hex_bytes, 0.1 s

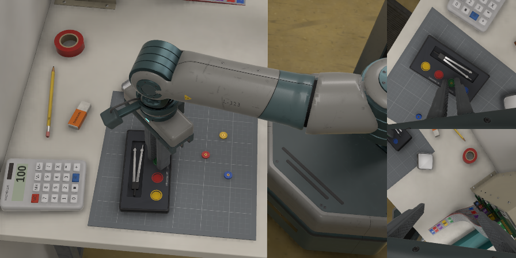R -48 722 908, 0 100 0, -65 0 76, 128. L -22 923 536, 0 100 0, -65 0 76, 15. Camera 1750, 4 84 55, 100 -5 0

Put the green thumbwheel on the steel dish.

8008008008008008000007FC7F87ED800800800ED7
